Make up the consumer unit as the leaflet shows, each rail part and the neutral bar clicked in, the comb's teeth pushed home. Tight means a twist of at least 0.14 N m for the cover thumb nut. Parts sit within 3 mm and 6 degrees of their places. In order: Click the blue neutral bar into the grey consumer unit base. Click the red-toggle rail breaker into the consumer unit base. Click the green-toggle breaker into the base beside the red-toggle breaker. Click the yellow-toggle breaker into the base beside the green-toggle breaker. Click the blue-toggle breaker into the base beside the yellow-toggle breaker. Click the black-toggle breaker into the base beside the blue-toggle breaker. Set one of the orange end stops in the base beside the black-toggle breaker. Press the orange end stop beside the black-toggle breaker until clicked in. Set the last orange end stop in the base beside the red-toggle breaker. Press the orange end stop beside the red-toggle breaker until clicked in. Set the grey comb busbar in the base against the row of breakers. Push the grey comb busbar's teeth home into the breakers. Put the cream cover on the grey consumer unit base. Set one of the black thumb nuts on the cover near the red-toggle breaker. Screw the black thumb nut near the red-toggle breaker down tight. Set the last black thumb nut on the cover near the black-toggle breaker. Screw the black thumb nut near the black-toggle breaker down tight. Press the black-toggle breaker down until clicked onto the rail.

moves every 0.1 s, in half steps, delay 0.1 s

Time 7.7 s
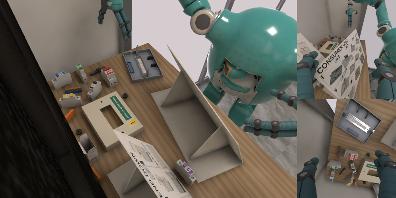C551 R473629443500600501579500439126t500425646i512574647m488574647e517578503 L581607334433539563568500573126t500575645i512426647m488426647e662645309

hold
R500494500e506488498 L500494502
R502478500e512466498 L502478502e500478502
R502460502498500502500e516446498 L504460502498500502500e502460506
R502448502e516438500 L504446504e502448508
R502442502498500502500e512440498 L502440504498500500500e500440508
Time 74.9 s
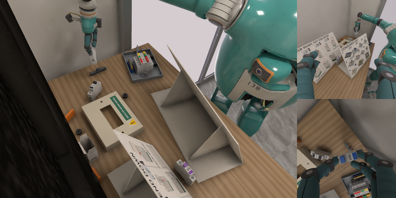C551 R452646435491600502496498600032t500474645i512530647m488517645e509603486 L618584302418539541544500590126t500575645i512426647m488426647e704617312

R569494543492432494500
R569496543491434496500t500505499i500491498m500502500
R567498542488434497500e560510552
R567498542487432499500e567498552
R569498543488432502500i500489498e567508546
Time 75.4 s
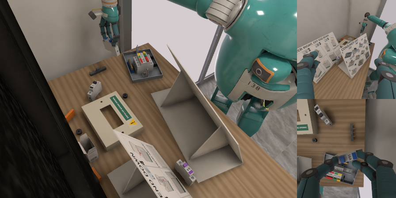C551 R471644447498599489436507577035t500474646i512530647m488520646e524610501 L618584302418539541544500590126t500575645i512426647m488426647e704617312

R569500543488434503500t500507498m500499500
R569502543485434504500i500488498
R568506544484434506500
R565508541484436506500i500489498
R559512536486444507500i500490498
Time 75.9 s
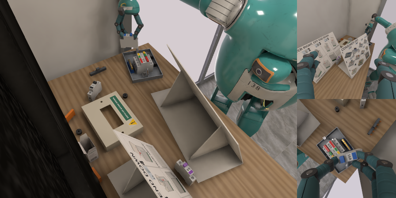C551 R490645458505597477403510522034t500474646i512530647m488520645e544616512 L618584302418539541544500590126t500575645i512426647m488426647e704617312

R545522528489456506500t500506499m500501500e559514514
R524548515492476503500t500505499i500491498e545504511
R507570505498492499500
R499568502m500501500
R498552499
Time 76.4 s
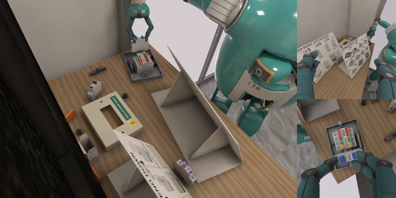C551 R501655464510595470401507489035t500473646i512530647m488521646e558622515 L619584302418539541544500590126t500575645i512426647m488426647e704616312

R500526500
R500508500t500506498i500490497
R500500500i500489497m500499500
Rt500507498
R500498500499500502500t500509497i500488497m500498499
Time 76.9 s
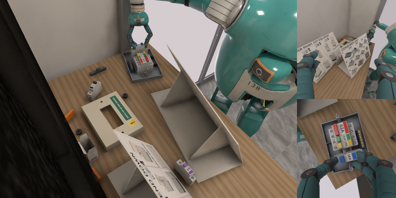C551 R501662464510595471401507489035t500473646i512530647m488521646e559625514 L619584302418539541544500590126t500575645i512426647m488426647e704617312

Rt500511497i500487497m500497499
R502504494
R506512487503502499500i500486497m500497500
R507516483
R506516487t500509497i500487497m500499500
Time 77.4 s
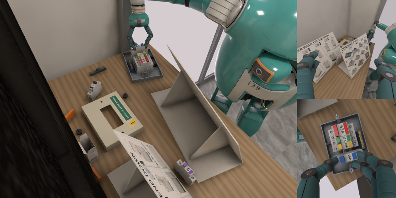C551 R501664463510595471401507489033t500474645i512530647m488518645e560626514 L619584302418539541544500590126t500575645i512426647m488426647e704617312

R505514493t500508498i500488497m500501500
R502512496t500507498i500489497m500502500
R501510498t500506499i500490498m500503501
R500508500t500505499
R500510500t500507498i500487497m500501500
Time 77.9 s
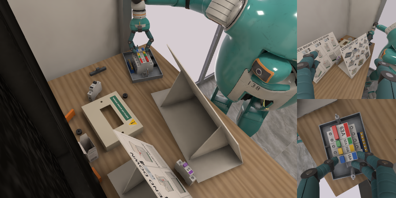C551 R502667461510595471401507490033t500474645i512530647m488518645e560628513 L618584302418539541544500590126t500575645i512426647m488426647e704617312

R500514500
R500516500
R500516500
R500520500t500511497i500486497m500497499
R499522502t500513497i500485497m500496499
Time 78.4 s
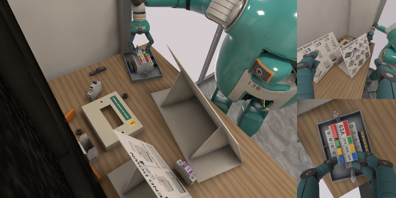C551 R502670461509595471401506489034t500473645i512529646m488519645e561629512 L619584302418539541544500590126t500575645i512426647m488426647e704617312

R499522502t500515496i500486498
hold
R500516500503500499500
R500506500
R500500500
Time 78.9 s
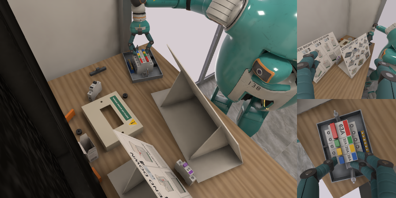C551 R502670461509595471401507489031t500474645i512529646m488516644e561630512 L619584302418539541544500590126t500575645i512426647m488426647e704617312

R498496499
R497496501
Rt500512496i500487497m500501500
Rt500511497
Rt500509498i500489498m500503501
hold
Rt500505499i500495499m500501500
Rt500501499i500501500m500499499
R500498500t500499499i500502500m500500499
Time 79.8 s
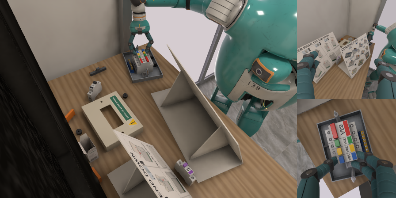C551 R502670461510595472401507489035t500472646i512530647m488517644e561629513 L619584302418539541544500590126t500575645i512426647m488426647e704617312

Rt500498500i500503500m500502500
Rt500497500i500504500m500504501
Rt500494500i500506500m500512501
Rt500494500i500503500m500513502
Rt500496500i500500499m500511502
Ri500498500m500507501
hold
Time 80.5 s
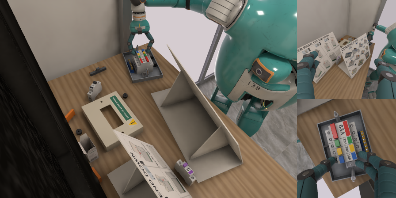C551 R502670461510595472401507490050t500466646i512535647m488530646e561629513 L619584302418539541544500590126t500575645i512426647m488426647e704617312

R500490500
R499470502m500501500
R498452504m500501500
R497440501
R486452481500504500500t500496500i500504500m500505500e467484497
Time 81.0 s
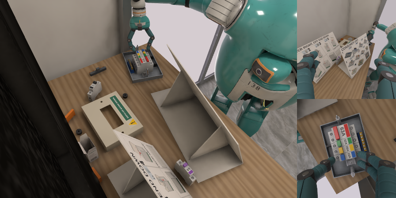C551 R502663461510595472401507490051t500465646i512534647m488533646e559625514 L618584302418539541544500590126t500575645i512426647m488426647e704617312

R468476452501508498500
R451492422499518497500
R441498405500534496500
R437498399499548493500
R437496399498558490500
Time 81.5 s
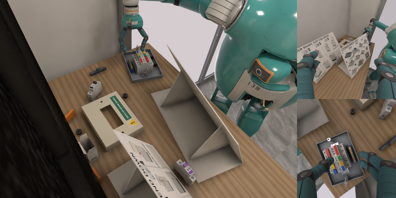C551 R492657446507595471401509505058t500462646i512537647m488537646e542623509 L618584302418539541544500590126t500575645i512426647m488426647e704617312

R438496402496566489500
R442496408496570489500
R444496413494568489500
R446496414492568488500e441502444
R446498414490568487500e447506440
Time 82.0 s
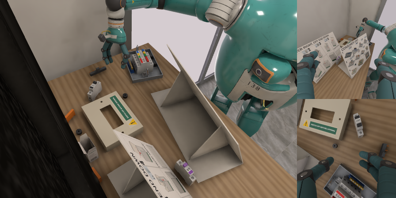C551 R475656419498594467422520560059t500462646i512537647m488538646e521621495 L619584302418539541544500590126t500575645i512426647m488426647e704617312

R443498408488568486500
R441496405488564486500
R438492400488558488500
R438498402489548489500
R441498405491536492500e457484418
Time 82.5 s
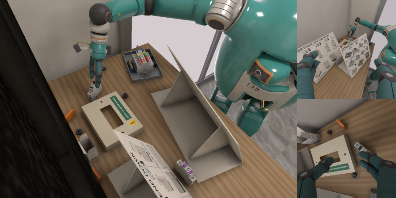C551 R459655393488592462473534590059t500462646i512537647m488538646e505619476 L619584302418539541544500590126t500575645i512426647m488426647e704617311

R452498425493522495500
R467498449496510498500
R485504474
R494498489
hold
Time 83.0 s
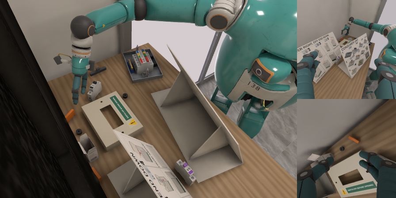C551 R447654375485591461492539592059t500462646i512537647m488538646e497615460 L618584302418539541544500590126t500575645i512426647m488426647e704617312

hold
B500501499
B502505491
B505512478
B508520463
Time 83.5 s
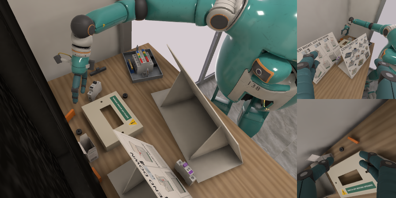C551 R447654378484590460494539592059t500462646i512537647m488538646e498615460 L617584302418540542546500589126t500575645i512426647m488426647e703617310

B510526454
B510528451
B510526454
B508520463
B505512476
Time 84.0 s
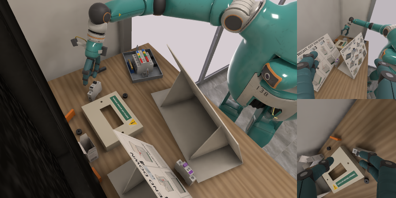C551 R454654399477590464509539592059t500462646i512537647m488538646e517615472 L609584295427539556560500580126t500575645i512426647m488426647e695617290

hold
hold
hold
hold
hold
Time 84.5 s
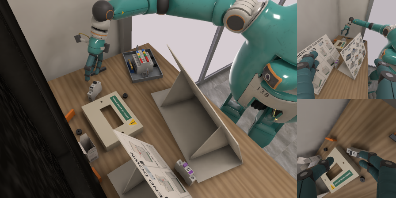C551 R455654403477590464512539591059t500462646i512537647m488538646e521615474 L606584295428540557562500578126t500575645i512426647m488426647e692617286

hold
hold
R500502500510502500500
R500502498522504502500
R503502496534504502500
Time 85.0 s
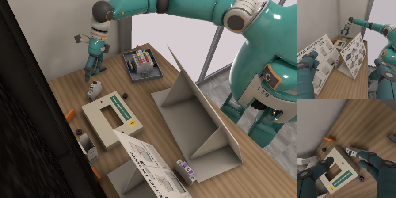C551 R455655403476592470513534593059t500462646i512537647m488538646e521614474 L606584294428539557562500578126t500575645i512426647m488426647e692617286

R503502496542506504500
R500500498542508504500
R500500500536506503500
R500502500528504501500
R500502500520504502500
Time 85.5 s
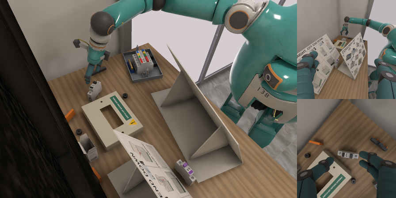C551 R455655403472596505517500598059t500462646i512537647m488538646e514604462 L606584294428539557562500578126t500575645i512426647m488426647e692617286

hold
R500502500502500500500
hold
hold
R498512498
